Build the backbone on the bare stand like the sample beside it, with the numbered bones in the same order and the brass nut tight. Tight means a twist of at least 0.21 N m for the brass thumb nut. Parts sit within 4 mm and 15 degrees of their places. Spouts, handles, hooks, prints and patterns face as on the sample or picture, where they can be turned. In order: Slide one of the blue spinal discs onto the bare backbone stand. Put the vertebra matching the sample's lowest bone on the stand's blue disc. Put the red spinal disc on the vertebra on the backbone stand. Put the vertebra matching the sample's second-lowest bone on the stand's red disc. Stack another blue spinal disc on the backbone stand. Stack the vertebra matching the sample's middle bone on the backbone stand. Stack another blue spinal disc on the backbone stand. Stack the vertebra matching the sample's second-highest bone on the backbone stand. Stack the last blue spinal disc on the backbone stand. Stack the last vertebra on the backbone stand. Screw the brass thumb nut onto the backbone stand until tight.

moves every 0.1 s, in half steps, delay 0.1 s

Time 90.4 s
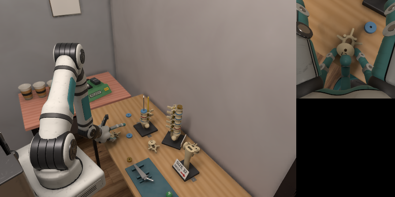C534 R440724489531572561526556421092t500387634i603467636m517523654r512483593l473491654e421577442

R546410506496510501500
R552410507496512501500
R555412507497510500500
R556412506497510500500
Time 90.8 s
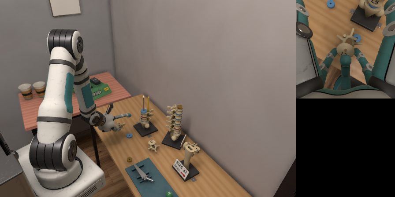C534 R449705490535574557521553418092t500387634i603467636m517523654r512483593l473491654e426560427

R555412505499510498500
R555412505502510499500
R556414506503510497500
R556414506504510499500
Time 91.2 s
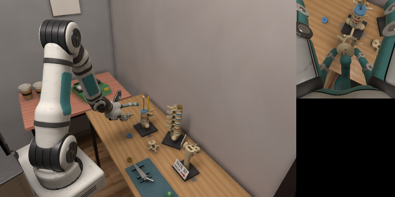C534 R461686491539575554515553416092t500387634i603467636m517523654r512483593l473491654e429549411

R556414506506508498500
R557416510507508497500
R555420515507508497500
R546440522505506496500
